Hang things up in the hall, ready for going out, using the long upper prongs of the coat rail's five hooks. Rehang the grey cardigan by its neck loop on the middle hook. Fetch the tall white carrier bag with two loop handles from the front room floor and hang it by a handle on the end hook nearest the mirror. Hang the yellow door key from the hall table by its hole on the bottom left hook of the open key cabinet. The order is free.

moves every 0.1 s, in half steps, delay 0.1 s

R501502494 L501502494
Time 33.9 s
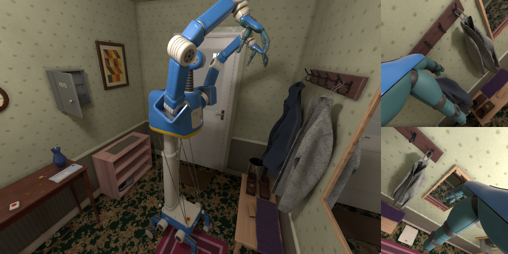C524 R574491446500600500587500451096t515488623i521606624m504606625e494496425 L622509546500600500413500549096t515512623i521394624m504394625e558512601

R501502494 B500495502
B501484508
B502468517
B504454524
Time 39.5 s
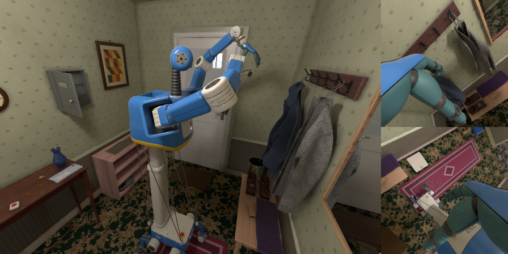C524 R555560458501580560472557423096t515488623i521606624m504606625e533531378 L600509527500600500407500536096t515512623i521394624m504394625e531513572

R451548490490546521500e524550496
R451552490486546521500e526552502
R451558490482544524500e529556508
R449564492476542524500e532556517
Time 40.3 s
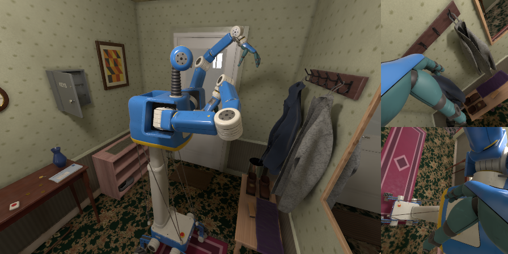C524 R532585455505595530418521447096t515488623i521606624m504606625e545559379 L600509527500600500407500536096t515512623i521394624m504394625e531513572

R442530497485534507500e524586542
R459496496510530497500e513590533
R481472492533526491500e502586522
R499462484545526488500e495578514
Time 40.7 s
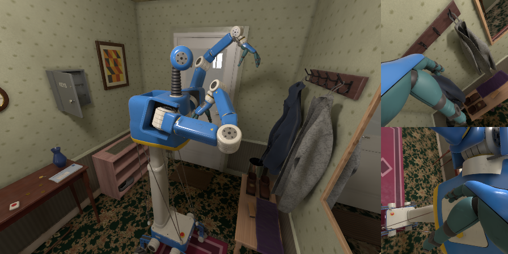C524 R522588455509596525407517467096t515488623i521606624m504606625e549578385 L600509527500600500407500536096t515512623i521394624m504394625e531512572

R508462477547530490500e489566511
R514462475551534492500e485564509
R519454486567528488500e478560498
R529436508588514474500e473550486
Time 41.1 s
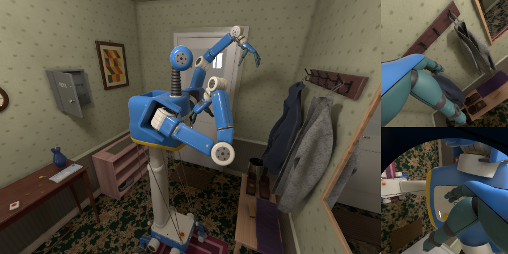C524 R524579452524581554405531497096t515488623i521606624m504606625e545597386 L600509526500600500407500536096t515512623i521394624m504394625e530513572

R540412519596502455500e472534474
R544400516591496440500e473518470
R547394504580498429500e473510466
R545392488571504422500e471508466
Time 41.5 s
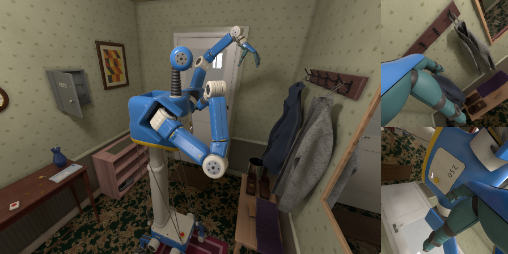C524 R532557457542520588420554526096t515488623i521606624m504606625e538607381 L600509526500600500407500536096t515512623i521394624m504394625e531513572

R542392472565510416500e469510467
R539402460557516417500e461516463
R540428454550520425500e444528459
R547474462541520446500e420546457
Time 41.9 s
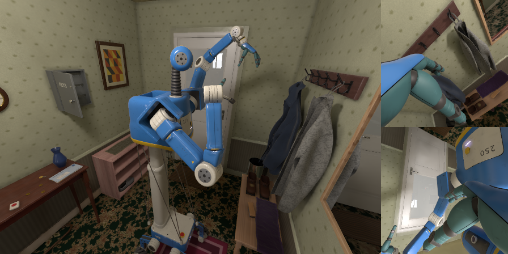C524 R540533451542456579461570559096t515488623i521606624m504606625e530612375 L600509527500600500407500536096t515512623i521394624m504394625e531513572

R556528477534514475500e400558461
R559568491530510497500e389558466
R560590493527510510500e383552472
R559602489525514514500e378544477
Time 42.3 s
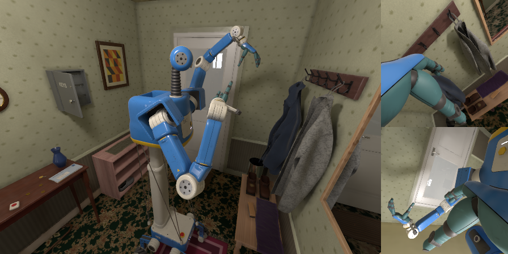C524 R551539447541432561479558579096t515488623i521606624m504606625e511624368 L600509526500600500407500536096t515512623i521394624m504394625e531513572

R555610485525518516500e374532481
R549618482524524520500e370524483
R538626477520530522500e370514487
R530636475516532525500e369504489
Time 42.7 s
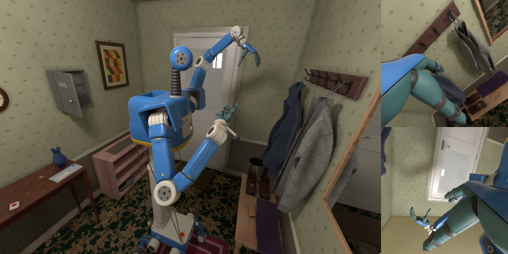C524 R562561444557429542485541590096t515488623i521606624m504606625e487633366 L600509526500600500407500536096t515512623i521394624m504394625e531513572

R520642474512534527500e371494493
R508646473509536529500e373484497
R495648470507538534500e376478501
R489640465509538537500e384476508
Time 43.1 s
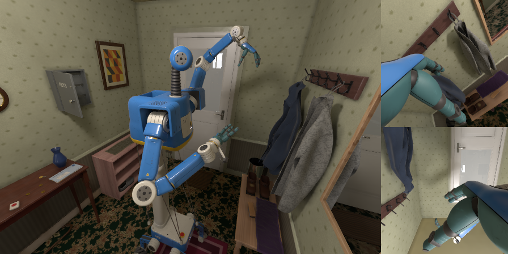C524 R565591438577439519502531595096t515488623i521606624m504606625e463635367 L600509526500600500407500536096t515512623i521394624m504394625e531513572

R488628455520538542500e393482521
R494616436538540549500
R503606417555544551500
R504602403569548552500
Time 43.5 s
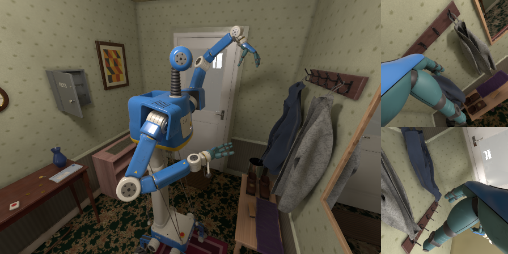C524 R563617426593467485521516596096t515488623i521606624m504606625e445633371 L600509526500600500407500536096t515512623i521394624m504394625e531513572

R495606396579550549500
R481610397582552545500e415512604
R464616405580554541500
R449616418576554538500
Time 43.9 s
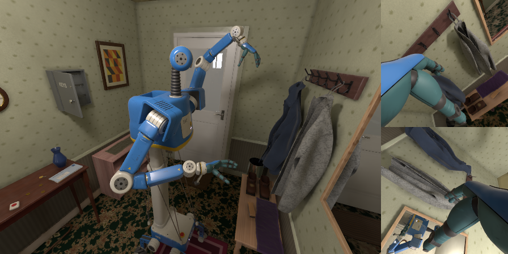C524 R560641403583518448555478581096t515488623i521606624m504606625e432636385 L600509526500600500407500536096t515512623i521394624m504394625e531513572

R436614431571552534500
R427610444567550530500
R420606455563550529500e439478602
R417600465558550525500
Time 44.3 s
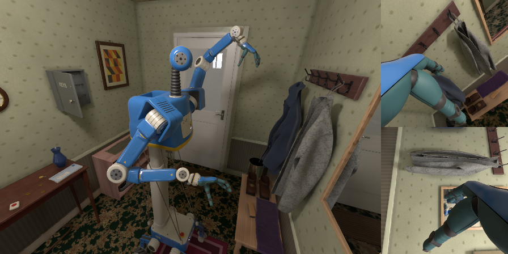C524 R545665390553564444585464539096t515488623i521606624m504606625e421636401 L600509526500600500407500536096t515512623i521394624m504394625e531513572

R414590475554548523500
R412582484550546522500
R417572491544542518500e460466576
R421564497540538517500e464466575
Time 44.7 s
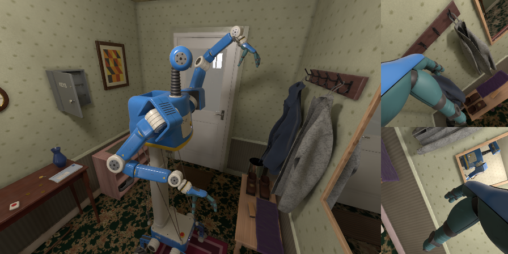C524 R525684386524589460596472495096t515488623i521606624m504606625e414633416 L600509526500600500407500536096t515512623i521394624m504394625e531513572

R426556502535536515500e468466567
R434548506531534513500e471466559
R440540505527530512500e472466553
R446534507525526510500
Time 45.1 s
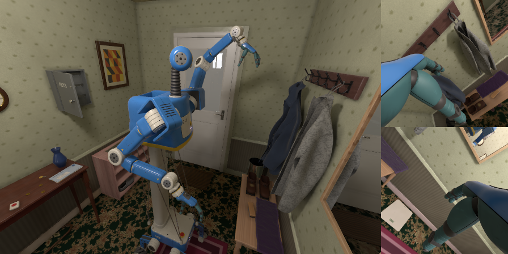C524 R509695388506598480593487465096t515488623i521606624m504606625e411630428 L600509526500600500407500536096t515512623i521394624m504394625e531513572

R454528506521522508500
R464522507515518507500
R472518504510514505500
R480514504508510503500
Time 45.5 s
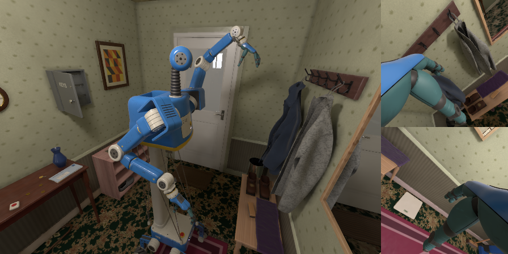C524 R499700390499600493587497450096t515488623i521606624m504606625e409628433 L600509526500600500407500536096t515512623i521394624m504394625e531513572

R490510501506506501500
hold
hold
hold
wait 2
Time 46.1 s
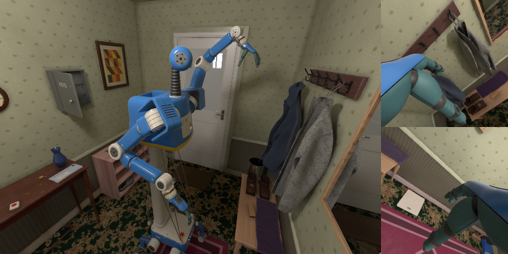C524 R497701391498600496585500447096t515488623i521606624m504606625e409627435 L600509526500600500407500536096t515512623i521394624m504394625e531513572

R504504496
R504506496
hold
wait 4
L506498499500500498500
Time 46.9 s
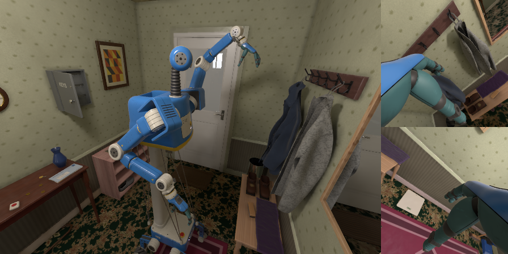C524 R497701390498600496585500447096t515488623i521606624m504606625e409627435 L600509526500600500407500536096t515512623i521394624m504394625e531513572

L508496501497500494500
L510496505495502492500
L513496507495502490500e483520532
L515494511495502488500e481520532
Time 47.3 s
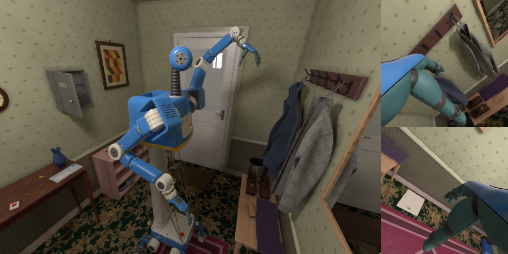C524 R497701390498600496585500447096t515488623i521606624m504606625e409627435 L601508528504600498407505536096t515512623i521394624m504394625e531514573

L517492511493502487500e481524536
L519490512491504485500e485530539
L521490512490504483500e488534541
L523490512490504481500e490538543
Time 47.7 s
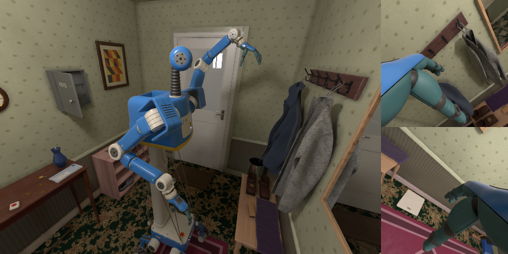C524 R497701390498600496585500447096t515488623i521606624m504606625e409627435 L604506531514599492409516537096t515512623i521394624m504394625e529516577

L525488512490504479500e492540543
L527486510490506477500e496544543
L528484504488508473500e500548542
L532482497487510471500e503548540
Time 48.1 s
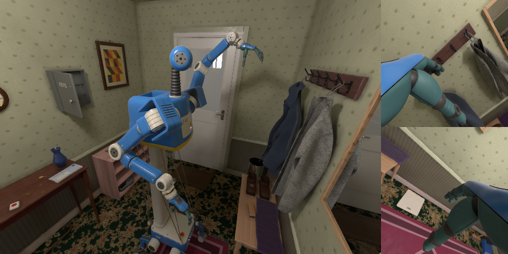C524 R497701391498600496585500447096t515488623i521606624m504606625e409627435 L609504534530594484414534539096t515512623i521394624m504394625e529522583

L533478491487512471500e509550537
L533476483487514469500e515550535
L530474473487514467500e519550530
L529468461487516465500e520550526
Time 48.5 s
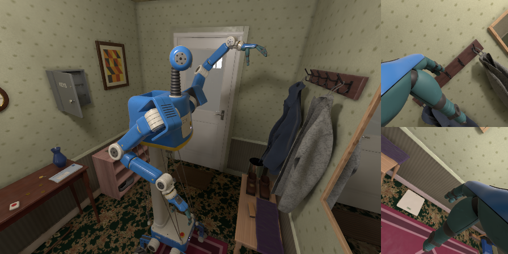C524 R497701391498600496585500447096t515488623i521606624m504606625e409627435 L615499532547583472428555542096t515512623i521394624m504394625e531529588

L526462450487518463500e524540518
L557522441490518479500e576576515
L528464429490520459500e595574504
L523426418489516445500e580552493
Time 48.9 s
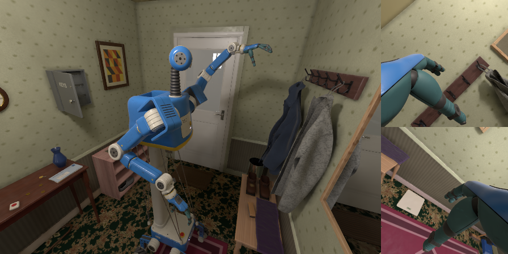C524 R497701390498600496585499447096t515488623i521606624m504606625e409627435 L622501523558570459445571544096t515512623i521394624m504394625e538538592

L526404401492512430500e557516481
L541454400499506440500e527498486
L538484404503504446500e515500491
R500504496 L519488394505508445500e517494486
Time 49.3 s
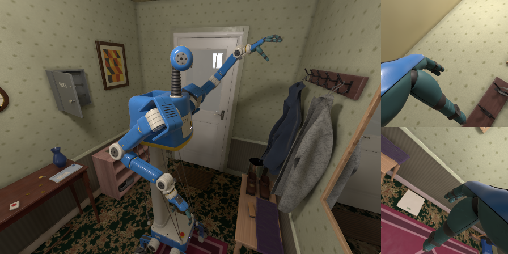C524 R498701391498600496585500447096t515488623i521606624m504606625e409627435 L629486505579539453484588545096t515512623i521394624m504394625e558547587

L504498381509514445500e522492480
L497514368513518447500e526488474
L498536358516524452500e531488467
L497560350520528458500e535488461
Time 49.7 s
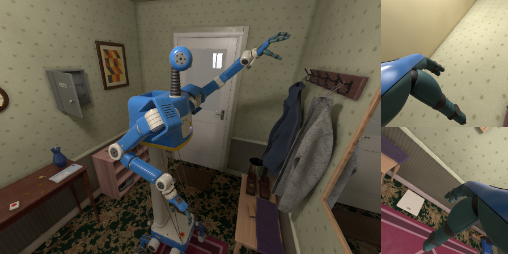C524 R497701391498600496585499447096t515488623i521606624m504606625e409627435 L629486479583511446523583551096t515512623i521394624m504394625e567547579

L488582344529532459500
L469592350536532455500
L451580374539530444500e513472467
L438562407542526434500e498462478
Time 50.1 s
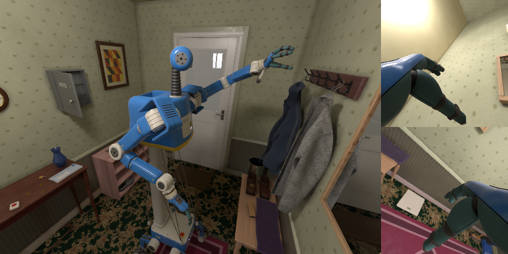C524 R498701390498600496585500447096t515488623i521606624m504606625e409627435 L624502448571500430558558558096t515512623i521394624m504394625e577545567

L436552439546522424500e483452491
L445548465549518417500e472444500
L458554482553516415500
L475560494557514419500
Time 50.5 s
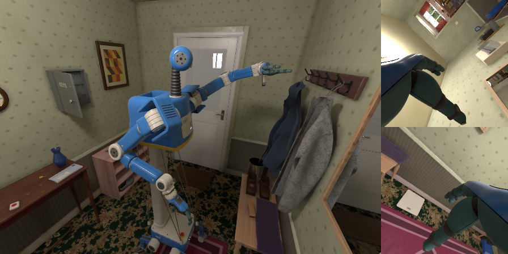C524 R497701390498600496585500447096t515488623i521606624m504606625e409627435 L610512436556490418582497557096t515512623i521394624m504394625e578537561

L492566505559512421500
L509568515562510424500
L520566524566508424500
L523560528568506426500e456444500
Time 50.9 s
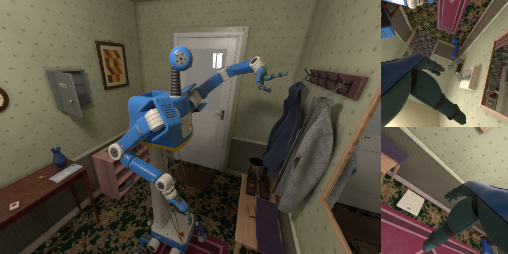C524 R497701390498600496585500447096t515488623i521606624m504606625e409627435 L608526438545498410566433534096t515512623i521394624m504394625e573528559

L520558524570508428500e453438492
L511562515576508433500e456436476
L507570509581506439500e458434461
L507576509583500443500e455430448
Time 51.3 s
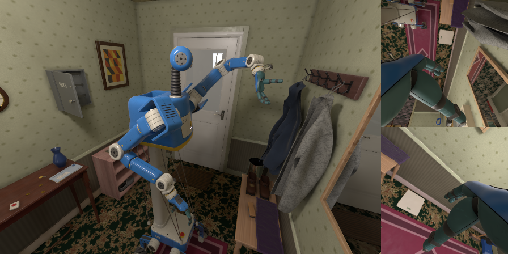C524 R497701391498600496585499447096t515488623i521606624m504606625e409627435 L611539444544522413523404487096t515512623i521394624m504394625e568517554

L511572515581494443500e449428440
L514556525575490443500e442432437
L519532534571486442500e434436437
L520504540563486440500e431442442
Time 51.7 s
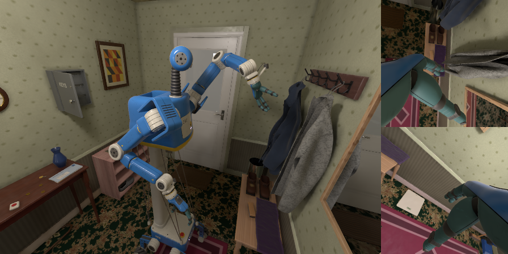C524 R497701390498600496585500447096t515488623i521606624m504606625e409627435 L613553450562545435488424436096t515512623i521394624m504394625e561504540

L520482540557488439500e425446446
L517466539549488442500e424454452
L515458535543490442500e424460456
L511458531536492447500e429468466
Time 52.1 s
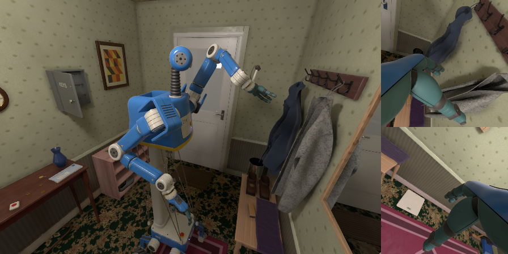C524 R497701390498600496585500447096t515488623i521606624m504606625e409627435 L618547460584534458470464411096t515512623i521394624m504394625e549495526

L507464530528494453500e433472474
L505474530521494460500e442480481
L505488532515498467500e451484490
L507502532510500475500e460488497
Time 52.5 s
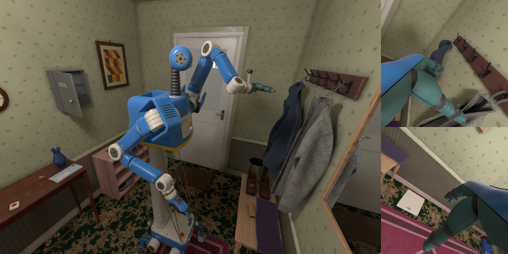C524 R497701390498600497585500447096t515488623i521606624m504606625e409627435 L618538466593512466467493406096t515512623i521394624m504394625e540491517

L509512529505500484500e468488503
L506518526501500490500e472490506
L506520520499502492500e475490508
L505516514e475492512
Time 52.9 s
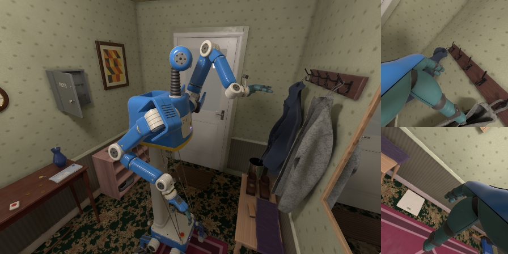C524 R497701390498600497585500447096t515488623i521606624m504606625e409627435 L619540472594502465465500406096t515512623i521394624m504394625e538490514

L505512510500502498500e475490514
hold
L504504502
hold
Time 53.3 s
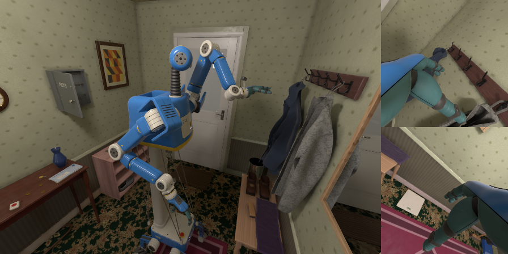C524 R497701390498600496585500447096t515488623i521606624m504606625e409627435 L619541474593500464464500407096t515512623i521394624m504394625e538490514

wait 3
L508506499
hold
hold
L506504499
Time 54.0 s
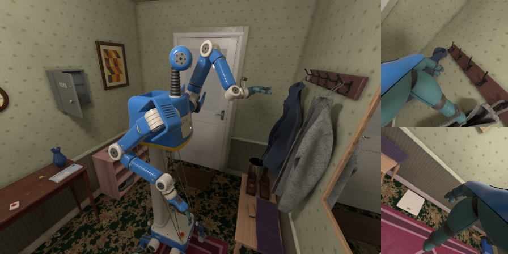C524 R497701390498600496585500447096t515488623i521606624m504606625e409627435 L619542474593500464464500407096t515512623i521394624m504394625e538491514

hold
hold
L512502495e487496517
L523504488e504500518
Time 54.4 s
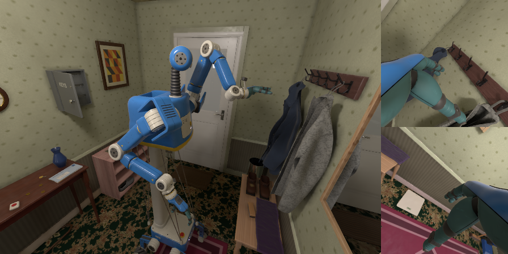C524 R497701390498600496585500447096t515488623i521606624m504606625e409627435 L620542474593500464464500407096t515512623i521394624m504394625e538491514

L538504477e526508520
L553506467e546518522
L571508458e564530523
L580508453e574540522
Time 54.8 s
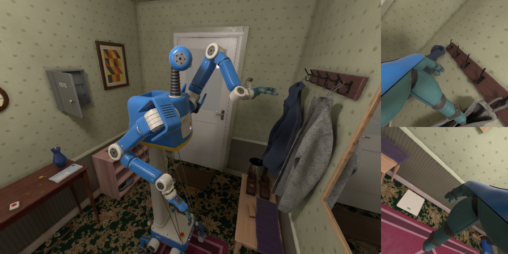C524 R497701390498600496585499447096t515488623i521606624m504606625e409627435 L627542468593501464464500407096t515512623i521394624m504394625e547494514

L584506451498502498500e576546517
L582506451e565546512
L573506458e542534500
L557504465
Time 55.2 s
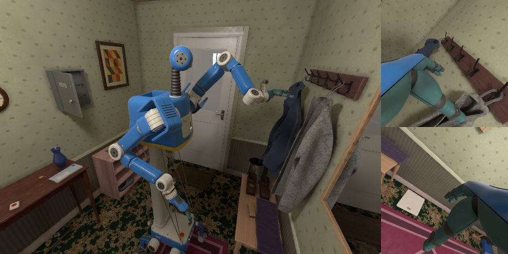C524 R498701390498600496585500447096t515488623i521606624m504606625e409627435 L644543458593500464464499407096t515512623i521394624m504394625e566506515

L540502472
L526504480
L513502489500500500500
L508504495
